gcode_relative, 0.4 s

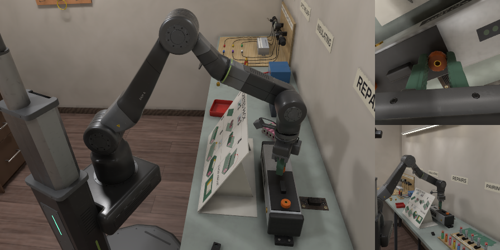R 253 -553 126, 0 0 -100, 100 4 0, 25. Base. Camera -488 -692 787, 70 45 -56, 51 -86 -6

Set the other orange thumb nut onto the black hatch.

G91 G1 X0.1 Y-0.2 Z-7.7 A-0.1 B0.0 C-18.5 S0.7
